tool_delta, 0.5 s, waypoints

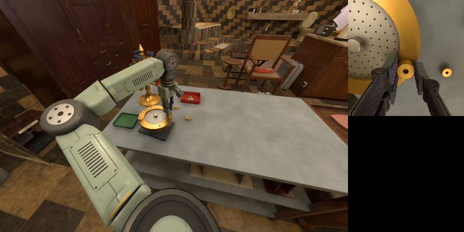R -27 404 474, 0 100 0, 66 0 75, 23. Base. Head -3 44. Camera 525, 0 69 72, 100 0 0

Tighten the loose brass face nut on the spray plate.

R501500499500500636477 B500500500 E500500
